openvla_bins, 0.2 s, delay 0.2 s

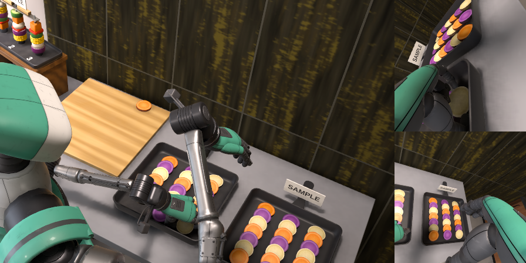R 46 74 1216, -11 72 68, 85 -30 44, 96, tips 15 -12 123, 21 106 124, 4 106 125, -13 107 122, -28 104 102. L -35 280 1549, 6 56 83, -99 -6 11, 32, tips 16 -15 111, 15 -79 111, 6 -45 62, -10 -43 56, -22 -42 51. Base. Camera 1278, 10 -72 -68

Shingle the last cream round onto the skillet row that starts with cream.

128 128 128 128 128 128 255 128 128 128 128 128 128 128 128 128 128 128 128 128 128 128 127 125 124 128 128 128 100 127 130 131 128 126 131 128 128 128 128 128 128 128 128 128 128 128 128
